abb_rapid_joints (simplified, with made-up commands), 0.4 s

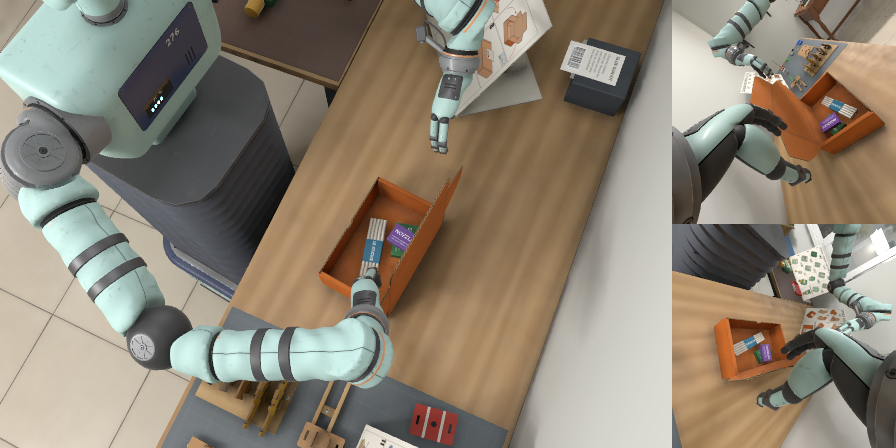R joints 68 39 -39 65 139 -114 -55, 553 -140 236, 16 11 -98, -56 83 0, 63, tips 13 2 105, 17 77 106, 3 77 106. L joints 40 48 -16 101 112 -92 -17, 505 195 236, 16 -10 -98, -20 97 -13, 63, tips 13 -2 105, 18 -77 105, 3 -77 105. Torso joints 263. Base. Camera 689 -303 1212, -25 24 -94, 85 52 -9
T_ROB_R: MoveAbsJ [68.2,38.5,-39.3,64.8,138.5,-114.2,-55.1], v10, fine, tool0;
T_ROB_R: g_MoveTo 62.9;
T_ROB_R: Set_thumb [12.5,1.6,104.6];
T_ROB_R: Set_index [17.4,77.1,105.7];
T_ROB_R: Set_middle [3.1,77.1,105.6];
T_ROB_L: MoveAbsJ [40.0,47.7,-15.7,100.8,111.9,-92.4,-16.8], v10, fine, tool0;
T_ROB_L: g_MoveTo 62.8;
T_ROB_L: Set_thumb [12.9,-1.6,104.6];
T_ROB_L: Set_index [17.8,-77.0,105.1];
T_ROB_L: Set_middle [3.2,-76.8,105.3];
Set_torso [263.5];
Set_base [0.0,0.0,0.0];

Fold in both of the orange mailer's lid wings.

T_ROB_R: MoveAbsJ [68.1,38.5,-39.2,65.0,138.2,-114.0,-55.2], v10, fine, tool0;
T_ROB_R: g_MoveTo 63.0;
T_ROB_R: Set_thumb [12.4,1.9,104.7];
T_ROB_R: Set_index [17.4,76.6,105.6];
T_ROB_R: Set_middle [3.1,76.8,105.6];
T_ROB_L: MoveAbsJ [55.6,40.7,-24.2,78.9,128.8,-111.5,-40.0], v300, fine, tool0;
T_ROB_L: g_MoveTo 63.1;
T_ROB_L: Set_thumb [12.9,-1.6,104.7];
T_ROB_L: Set_index [17.8,-77.2,105.1];
T_ROB_L: Set_middle [3.2,-76.6,105.3];
Set_torso [264.4];
